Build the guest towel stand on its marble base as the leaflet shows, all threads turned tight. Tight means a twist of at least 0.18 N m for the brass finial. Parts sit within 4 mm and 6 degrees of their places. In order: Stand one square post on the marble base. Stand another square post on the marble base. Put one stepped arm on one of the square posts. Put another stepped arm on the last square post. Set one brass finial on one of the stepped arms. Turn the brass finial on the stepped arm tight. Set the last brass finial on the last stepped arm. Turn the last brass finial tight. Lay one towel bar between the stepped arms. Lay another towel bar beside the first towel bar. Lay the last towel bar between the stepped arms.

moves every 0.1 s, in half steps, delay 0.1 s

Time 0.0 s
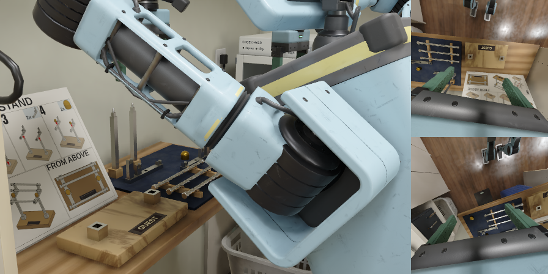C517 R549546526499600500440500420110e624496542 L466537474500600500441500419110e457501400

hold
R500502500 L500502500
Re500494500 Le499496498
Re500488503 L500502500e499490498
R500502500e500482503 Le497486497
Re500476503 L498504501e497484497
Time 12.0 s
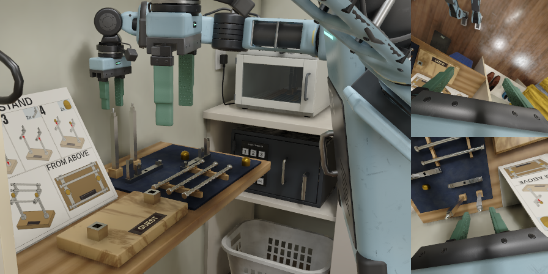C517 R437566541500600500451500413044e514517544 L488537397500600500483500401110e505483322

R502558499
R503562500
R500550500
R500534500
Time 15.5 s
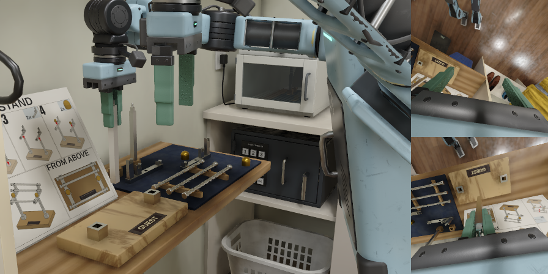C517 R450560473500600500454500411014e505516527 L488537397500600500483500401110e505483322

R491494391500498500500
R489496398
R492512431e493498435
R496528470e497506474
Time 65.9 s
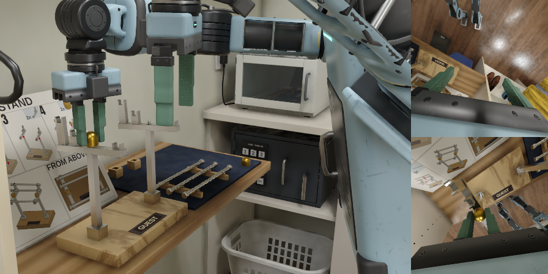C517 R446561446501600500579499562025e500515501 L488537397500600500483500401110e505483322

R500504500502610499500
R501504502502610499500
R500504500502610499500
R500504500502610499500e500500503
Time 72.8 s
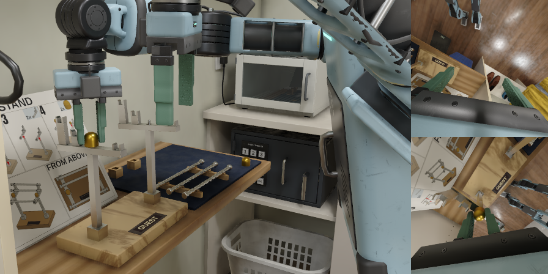C517 R447560446501600499596499528025e500516501 L488537397500600500483500401110e505483322

R500500500502602499500
R500500500502604499500e498498501
R500500500502604499500
R501500502502602499500
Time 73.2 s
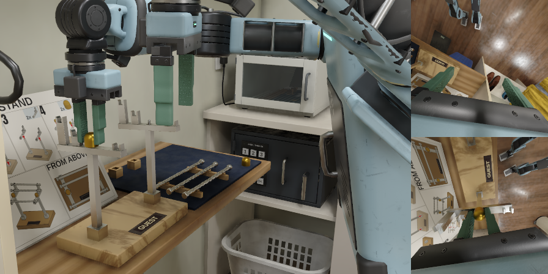C517 R446560446501600500588499453025e500517501 L488537397500600500483500401110e505483322

R500500500502602499500
R500500500500604497500e500498500
R500500500502604499500
R500500500502602499500
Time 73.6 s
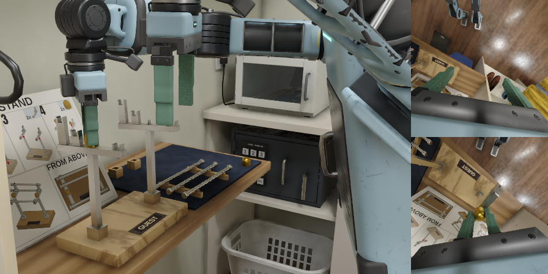C517 R446560446501600500529499404025e499517501 L488537397500600500483500401110e505483322

R500500500500602500500
R500500500500602500500e501500502
R500500500502604499500
R500500500502604499500
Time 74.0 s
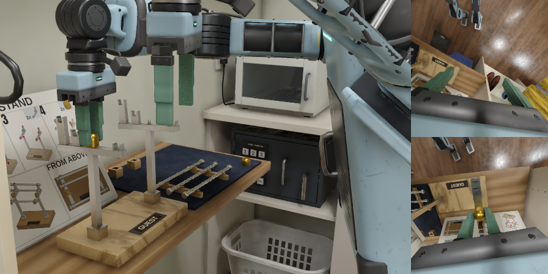C517 R447560446501600500454500411025e499517501 L488537397500600500483500401110e505483322

R500500500502604499500
R500500500500594500500e500498503
R500500500500560500500
R500500500500522500500
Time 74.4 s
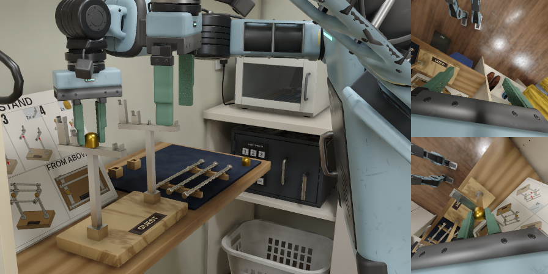C517 R447560446501600500407501462025e500518501 L488537397500600500483500401110e505483322

hold
hold
R500500500500500500510
R500500500500500500508
hold
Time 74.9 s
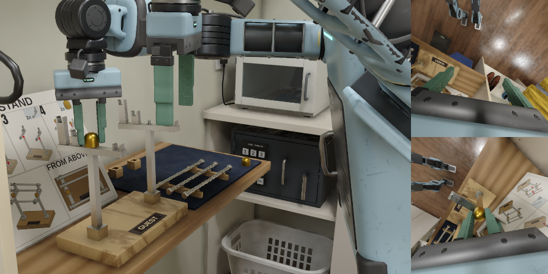C517 R447560446501600500406501466029e500518501 L488537397500600500483500401110e505483322

hold
R500484500500492500500
R498456501500476500500
R498450501498450501500
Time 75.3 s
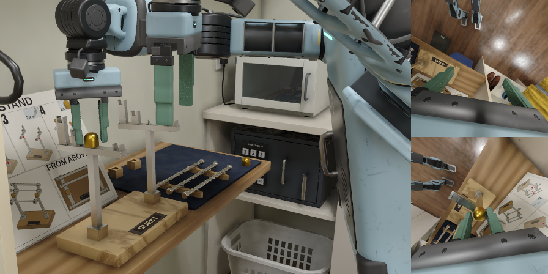C517 R447559446501600500407501464033e500517501 L488537397500600500483500401110e505483322

R500474500498420501500
R500496500498402501500
R500502500498396501500e498496501
R500500500498394501500
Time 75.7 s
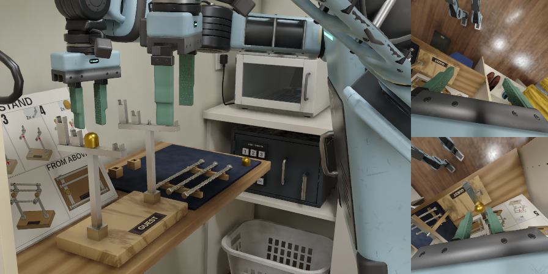C517 R447553446501600499438500421033e500514500 L488537397500600500483500401110e505483322

R500500500498394501500
R500500500498396501500
R500500500498396501500
R500500500500394500500e499492498
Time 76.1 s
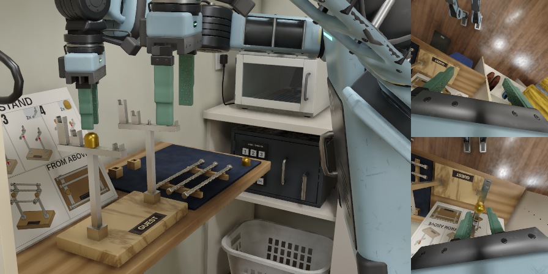C517 R447553446501600499513499401033e500514500 L488537397500600500483500401110e505483322

R500500500500394500500
R500500500498394501500
R500498500498394501500
R500500500498394501500
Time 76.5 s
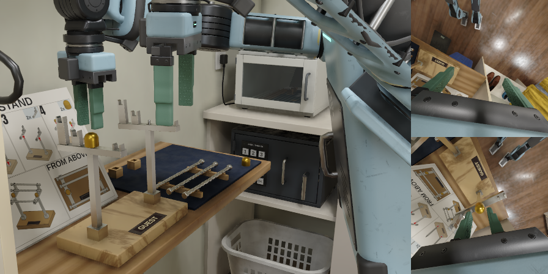C517 R447553446501600499580499440033e499513500 L488537397500600500483500401110e505483322

R499500498498396501500e503494500
R500500500498396501500
R500500500498396501500
R500502500498394501500
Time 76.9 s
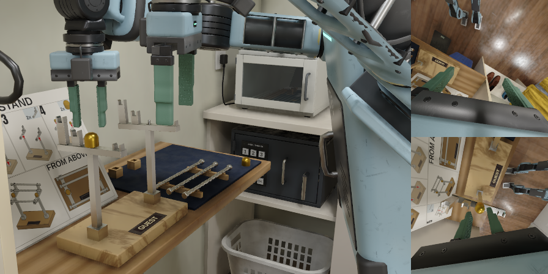C517 R446552446501600500599499515033e500512500 L488537397500600500483500401110e505483322

R500500500498394501500
R500500500498394501500e501494502
R500500500498394501500
R498498501498396501500
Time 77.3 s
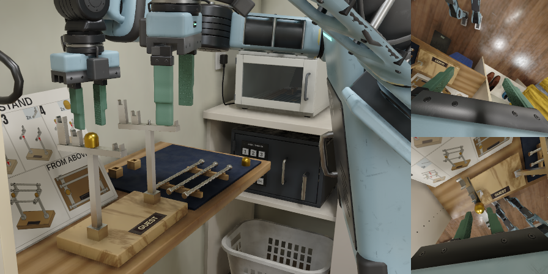C517 R447553446501600499558500581033e500513500 L488537397500600500483500401110e505483322

R500500500498396501500
R500516500498410501500
R503546500498436501500
R503550500500462500500e499522508
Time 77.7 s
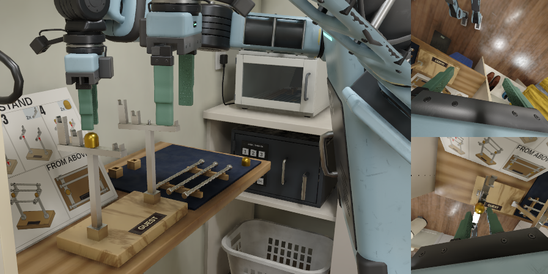C517 R446554446501600499488501599033e500513500 L488537397500600500483500401110e505483322

R500526500e500506503
hold
hold
R500500500500500500467
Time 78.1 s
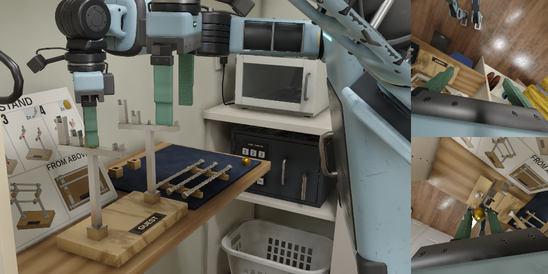C517 R447560446501600500471501596033e499516501 L488537397500600500483500401110e505483322

hold
hold
hold
hold
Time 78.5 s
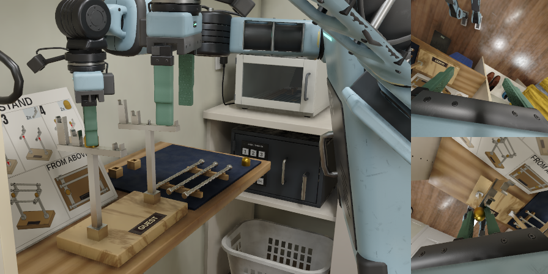C517 R447560446501600500471501596025e499516501 L488537397500600500483500401110e505483322

hold
R500500500500544500500
R500500500500586500500
R500500500502602499500
R500500500502602499500e502498499
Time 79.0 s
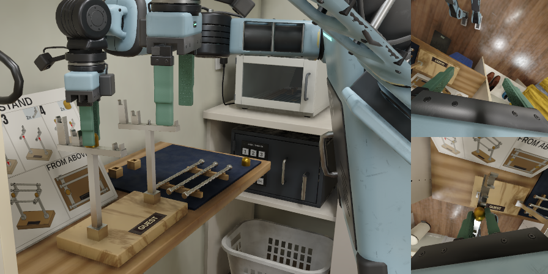C517 R447560446501600499512501599025e499517502 L488537397500600500483500401110e505483322

R502500499502602499500
R500500500502604499500
R500500500502604499500
R500500500502602499500e498498501
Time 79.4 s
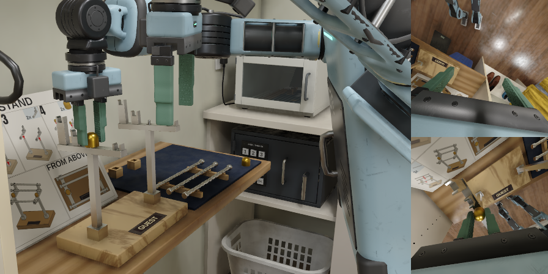C517 R447560446501600499578499562025e500517501 L488537397500600500483500401110e505483322

R500500500502604499500
R500500500502602499500
R500502500502602499500
R500502500502602499500e500500500
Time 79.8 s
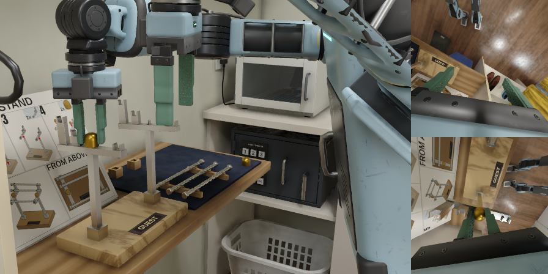C517 R447561446501600499599499490025e499518501 L488537397500600500483500401110e505483322

R500502500502604499500
R500502500502604499500
R500502500502602499500
R500502500502602499500e500500500
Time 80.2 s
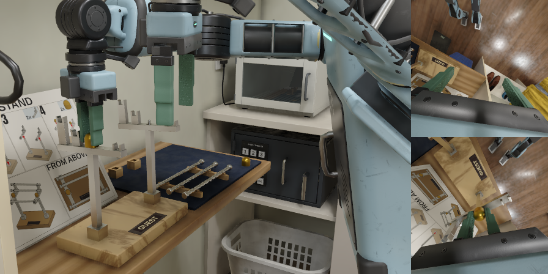C517 R447561446501600499563499423025e499518501 L488537397500600500483500401110e505483322

R500502500502602499500
R500502500502602499500
R500502500502604499500
R500502500502604499500e500500500
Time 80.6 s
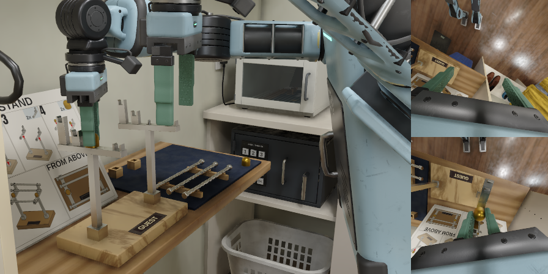C517 R447561446501600500492500400025e499519501 L488537397500600500483500401110e505483322

R500502500502604499500
R500502500502602499500
R500502500502604499500
R500502500502596499500
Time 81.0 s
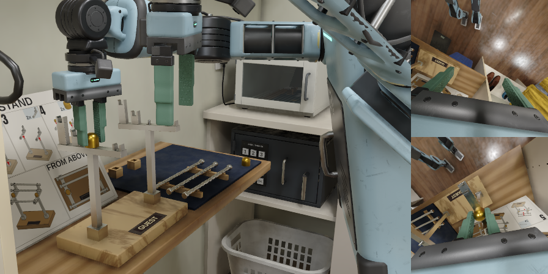C517 R447561446501600500424501435025e499519501 L488537397500600500483500401110e505483322

R500502500500560500500e501498502
R500502500500522500500
hold
hold
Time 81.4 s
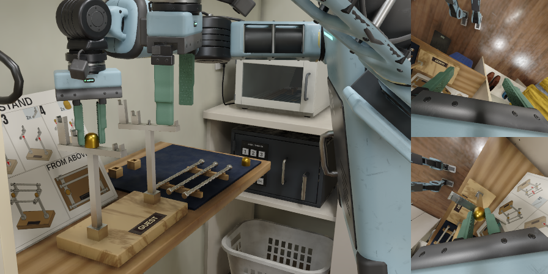C517 R447561446501600499406501467025e500519501 L488537397500600500483500401110e505483322

R498502501500500500510
R498502501500500500508
hold
R500498500
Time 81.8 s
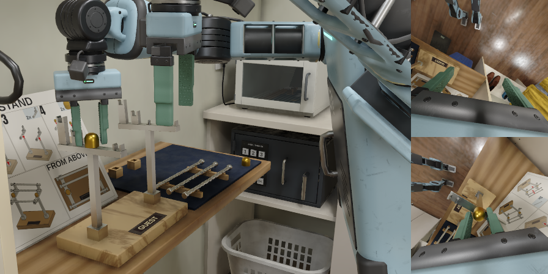C517 R446561446501600499406501467033e500520501 L488537397500600500483500401110e505483322

R502492499500496500500
R500468500500482500500
R498448501500464500500
R500462500498436501500
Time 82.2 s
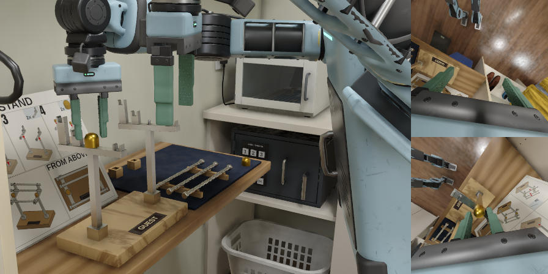C517 R446556446501600499409501458033e500518500 L488537397500600500483500401110e505483322

R500486500498408501500
R500500500498398501500
R500500500498396501500e498494501
R500500500498396501500
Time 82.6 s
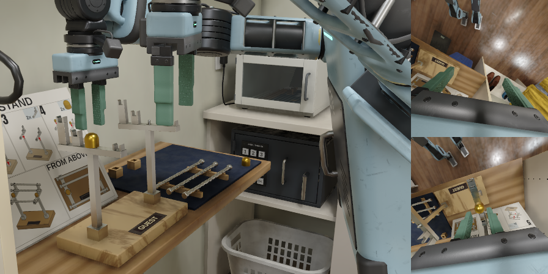C517 R447553446501600499455499411033e500515500 L488537397500600500483500401110e505483322

R500500500498394501500
R500500500498394501500
R500502500500394500500
R500500500498394501500e500492500
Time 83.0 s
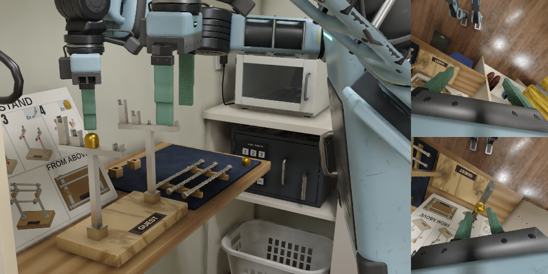C517 R447553446501600499533499405033e500515500 L488537397500600500483500401110e505483322

R500500500498394501500
R498498501498396501500
R500502500498396501500
R500500500498394501500
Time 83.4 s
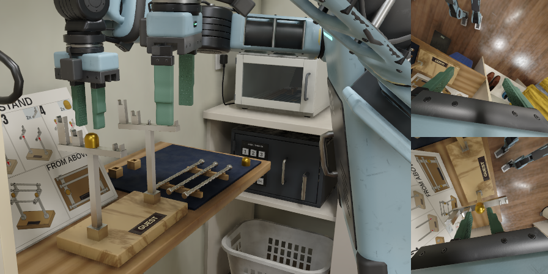C517 R446553446502600499590498457033e500514500 L488537397500600500483500401110e505483322

R500500500498394501500e500494503
R500500500498394501500
R500500500498394501500
R500500500498394501500
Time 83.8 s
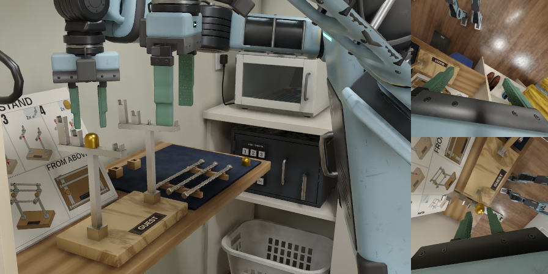C517 R447553446502600499594499534033e499514500 L488537397500600500483500401110e505483322

R500500500498394501500
R500500500498396501500e501494502
R500500500498396501500
R500500500497394503500
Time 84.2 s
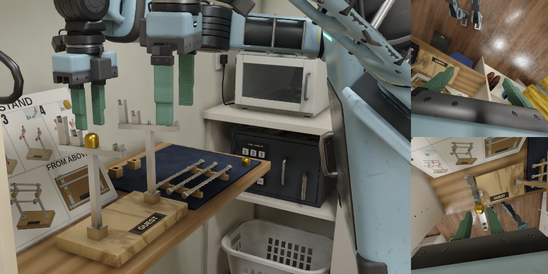C517 R447553446501600500542500591033e500513500 L488537397500600500483500401110e505483322

R500506500498398501500
R500530500498424501500
R502552499500450500500
R500542500500476500500
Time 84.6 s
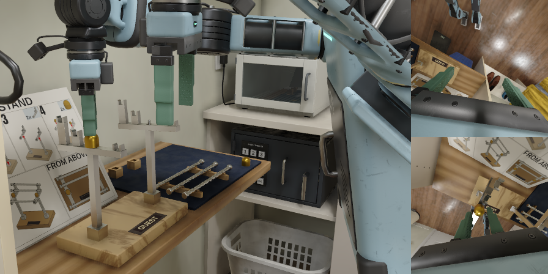C517 R447557446501600499478501597033e500515501 L488537397500600500483500401110e505483322

hold
hold
R503500500500500500467
hold
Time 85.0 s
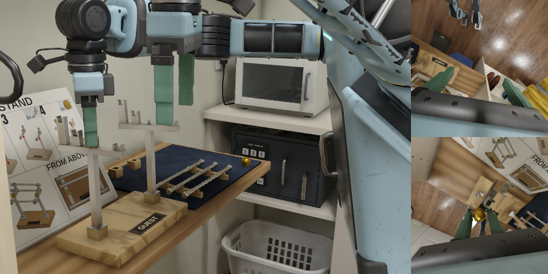C517 R447561446501600499471501596033e499518501 L488537397500600500483500401110e505483322

R500500500
hold
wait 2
R500500500500544500500e500492500
R500500500502586499500
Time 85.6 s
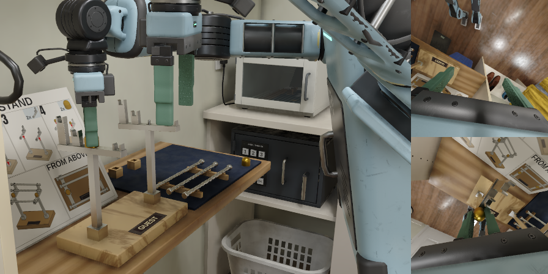C517 R447561446501600499471501596025e499518501 L488537397500600500483500401110e505483322

R500500500502602499500
R500500500502602499500
R500500500502602499500
R500500500502604499500e500498500
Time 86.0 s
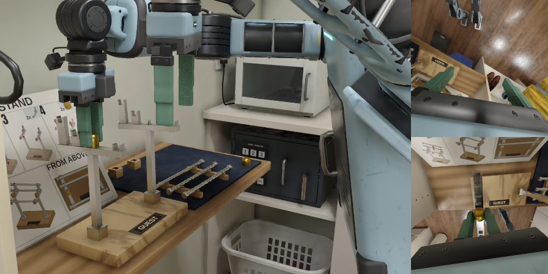C517 R447561446501600499540500592025e500518501 L488537397500600500483500401110e505483322

R500500500502604499500
R500500500502602499500
R500500500502602499500
R500500500502602499500e500500500
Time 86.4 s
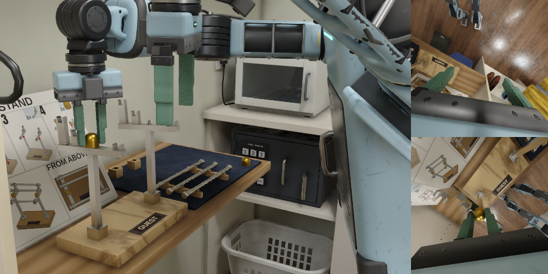C517 R447561446501600499593499537025e500518501 L488537397500600500483500401110e505483322

R500500500502602499500
R500500500502602499500
R500500500502604499500
R500500500502602499500e500498500
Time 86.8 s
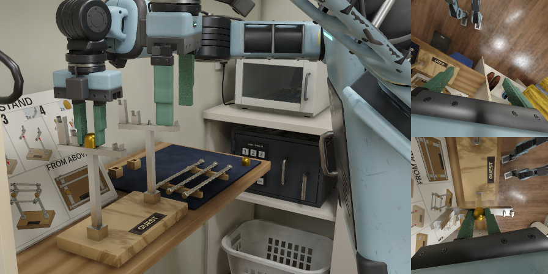C517 R447561446501600500592499462025e500519501 L488537397500600500483500401110e505483322

R500500500500604497500
R500500500500604497500
R500500500502604499500
R500500500502602499500e500502503
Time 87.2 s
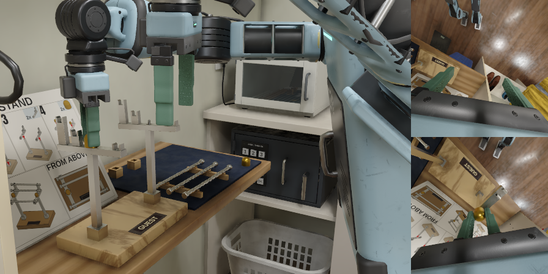C517 R447561446501600500539499408025e500520501 L488537397500600500483500401110e505483322

R500500500500602500500
R500500500500602500500
R500500500502602499500
R500500500502604499500e502500499
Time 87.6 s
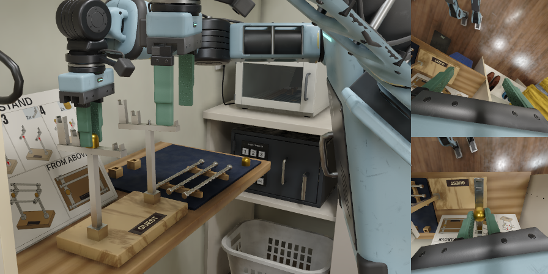C517 R447561446501600500464500407025e499521501 L488537397500600500483500401110e505483322

R500500500502604499500
R500500500500596500500
R500500500500560500500
hold
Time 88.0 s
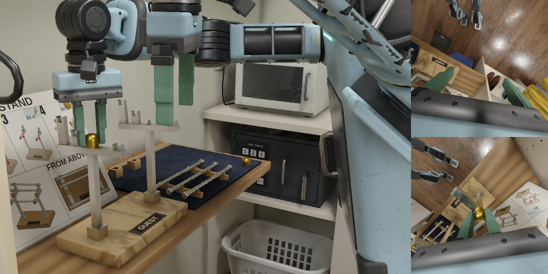C517 R447561446501600500410501457025e500522500 L488537397500600500483500401110e505483322

hold
R500500500500500500500
R500500500500500500510
R500500500500500500508
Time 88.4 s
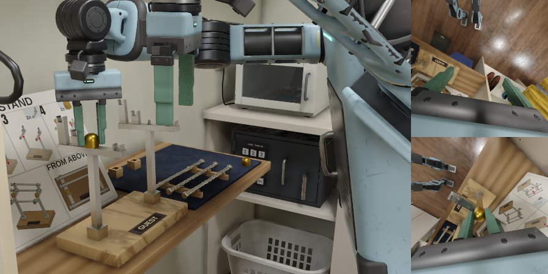C517 R447561446501600499406501466025e500522500 L488537397500600500483500401110e505483322

hold
hold
R500496500500498500500
R500470500500484500500
R500448500500464500500
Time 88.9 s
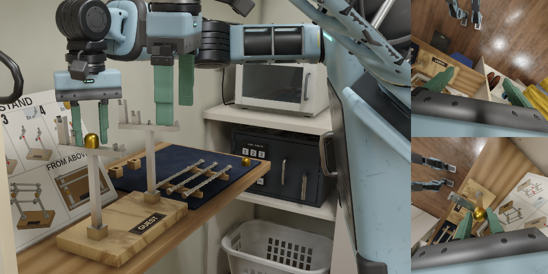C517 R447561446501600499406501466033e500522500 L488537397500600500483500401110e505483322

R499460498498434501500
R500486500498410501500e500484500
R500500500498398501500e500490503
R498500501498394501500
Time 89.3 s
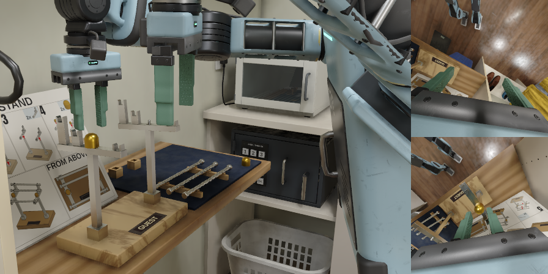C517 R447553446501600499431500428033e499517500 L488537397500600500483500401110e505483322

R500502500498394501500
R500500500498394501500
R500500500498394501500
R500500500498394501500e500492500
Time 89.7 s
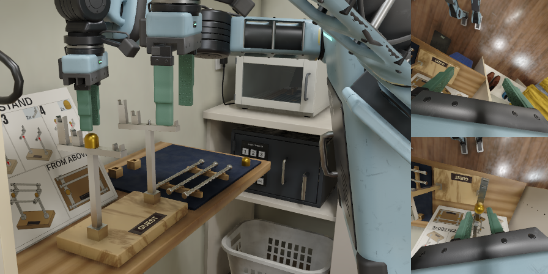C517 R447553446501600499504499400033e499516500 L488537397500600500483500401110e505483322

R500500500498396501500
R500500500498394501500
R500502500498394501500
R500500500498394501500
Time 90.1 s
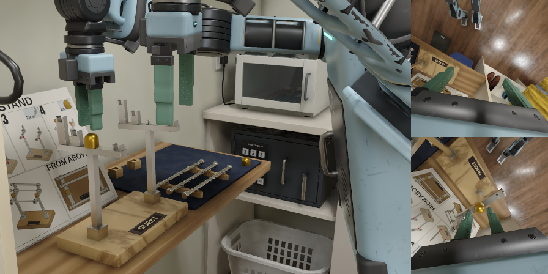C517 R447553446501600499574498433033e500515500 L488537397500600500483500401110e505483322

R500500500498396501500e500492500
R500500500500394503500
R500498500500394503500
R500500500498394501500
